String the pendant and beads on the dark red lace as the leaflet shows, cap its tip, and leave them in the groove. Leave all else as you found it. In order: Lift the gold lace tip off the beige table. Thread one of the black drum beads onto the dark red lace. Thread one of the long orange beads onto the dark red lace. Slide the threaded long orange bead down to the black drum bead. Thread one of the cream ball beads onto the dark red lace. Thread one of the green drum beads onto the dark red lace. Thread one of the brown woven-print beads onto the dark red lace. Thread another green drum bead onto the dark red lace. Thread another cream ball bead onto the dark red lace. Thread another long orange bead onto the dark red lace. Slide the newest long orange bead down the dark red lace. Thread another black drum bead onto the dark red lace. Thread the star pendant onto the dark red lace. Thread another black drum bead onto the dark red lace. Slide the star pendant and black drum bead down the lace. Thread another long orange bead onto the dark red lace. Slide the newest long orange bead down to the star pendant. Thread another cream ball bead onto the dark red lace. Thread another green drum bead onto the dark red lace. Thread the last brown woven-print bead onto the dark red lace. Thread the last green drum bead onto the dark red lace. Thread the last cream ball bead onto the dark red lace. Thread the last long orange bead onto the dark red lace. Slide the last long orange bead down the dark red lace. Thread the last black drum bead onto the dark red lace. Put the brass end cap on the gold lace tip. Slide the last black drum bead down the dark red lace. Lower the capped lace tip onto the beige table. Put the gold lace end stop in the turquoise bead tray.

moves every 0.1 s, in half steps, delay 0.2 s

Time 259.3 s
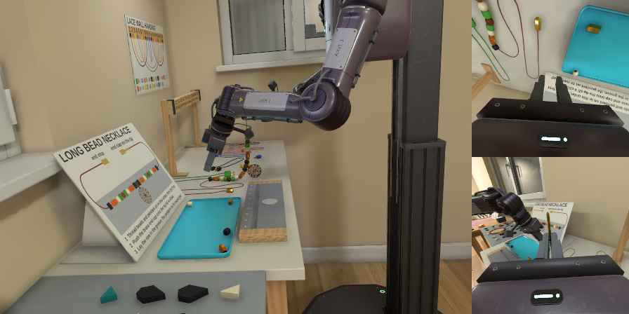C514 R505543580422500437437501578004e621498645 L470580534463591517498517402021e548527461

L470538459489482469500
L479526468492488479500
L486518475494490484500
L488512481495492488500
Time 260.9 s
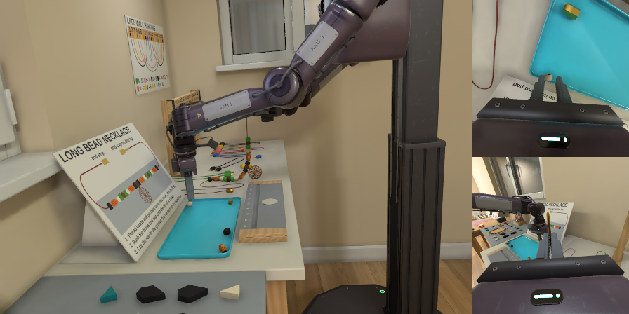C514 R505543580422500437437501578004e621498645 L458596520500600500520500402021e530516480

L502524498
L501516494500502502500
L503508490
L505508489
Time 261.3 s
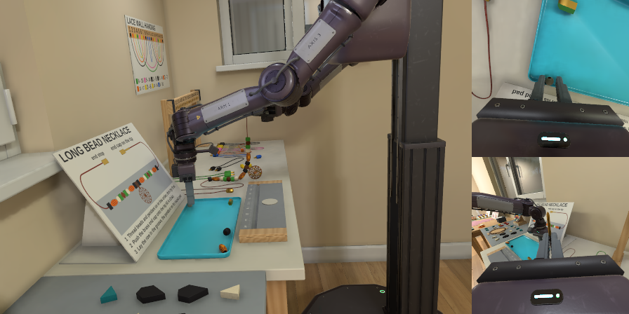C514 R505543580422500437437501578004e621498645 L458601520500600500511500401021e528515481

L503510494
L502508496
L502500498500500500488
L502498500
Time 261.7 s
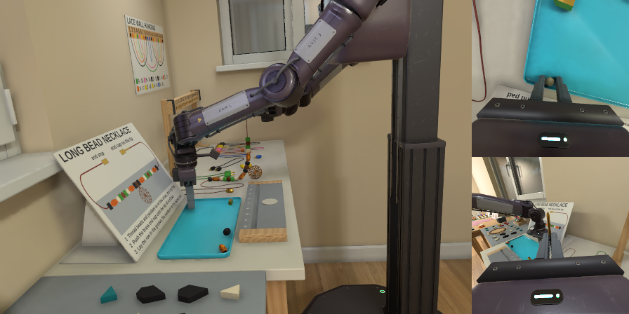C514 R505543580422500437437501578004e621498645 L458603519500600500511500401021e528515480

hold
hold
L502498498
hold
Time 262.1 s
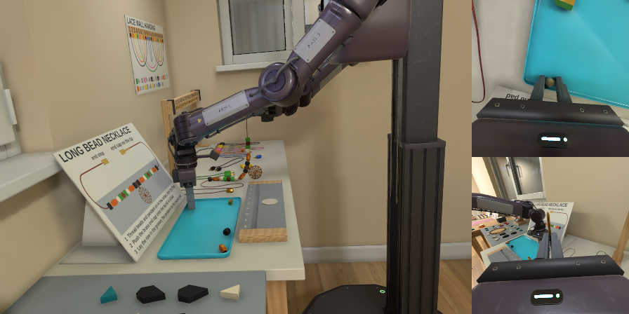C514 R505543580422500437437501578004e621498645 L458604519500600500511500401021e528515481

L502496498
L502488498
L504474500
L511456507503504506500
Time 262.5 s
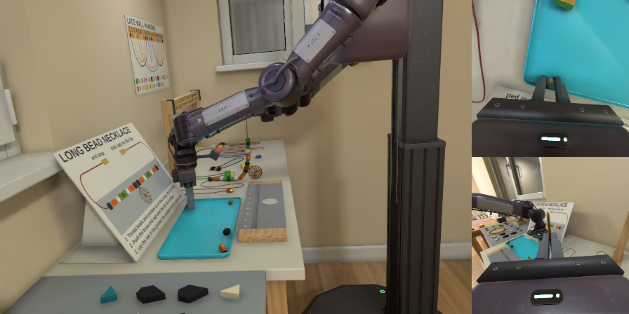C514 R505543580422500437437501578004e621498645 L458604519500600500511500401017e528515481

L518444516507508513500e530528473
L529440529510512523500e544536460
L540440540513516533500
L551438553516520539500
